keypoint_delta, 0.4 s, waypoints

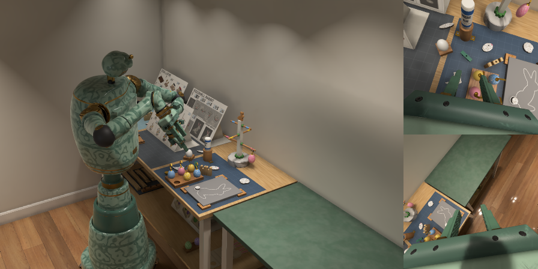R -89 900 1869, 59 80 -15, -25 0 -97, 46. L -102 1208 2356, 44 85 29, 56 -1 -83, 43. Base. Camera 1368, 0 43 90, 100 0 0

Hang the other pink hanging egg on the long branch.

R500500500 L463475428483510489490511483 B500500500
